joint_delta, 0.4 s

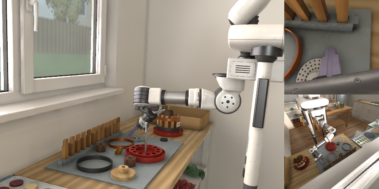R joints -12 89 109 100 137 90 -117, 786 -247 36, 67 24 -70, 34 -94 1, 0. Torso joints 666. Base. Camera 147 1206 494, 36 -92 -14, -93 -37 5

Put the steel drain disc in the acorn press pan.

R470529472579475545487539
